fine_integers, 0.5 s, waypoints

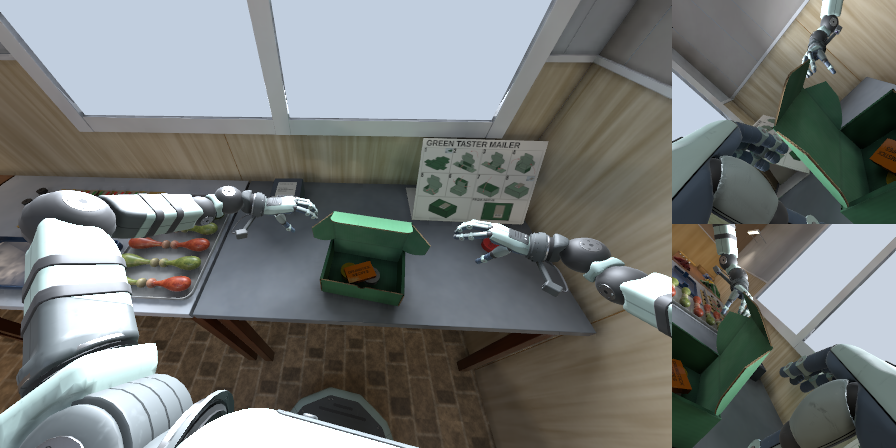R 536 -246 211, 12 58 -81, 34 74 58, 78, tips 12 -7 104, 17 82 106, 3 85 105, -11 86 102. L 547 191 192, 12 -53 -84, -30 79 -54, 70, tips 12 2 105, 18 -81 105, 3 -81 105, -10 -81 102. Base. Camera 142 6 695, 63 14 -76, 20 -98 -1
53630,-24630,21064,5687,29190,9745,7766,1243,-688,10432,1740,8180,10643,292,8496,10521,-1090,8567,10167,54730,19064,19181,-5156,29393,-8802,7028,1248,223,10464,1759,-8061,10549,328,-8069,10547,-1028,-8143,10195,0,0,0

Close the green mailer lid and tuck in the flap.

53092,-23957,21586,5643,29155,9644,7786,1233,-689,10471,1757,8468,10544,276,8497,10530,-1086,8584,10164,54178,19795,19367,-5155,29311,-8898,7035,1267,155,10444,1763,-7998,10547,331,-8088,10547,-1023,-8138,10199,-193,190,5
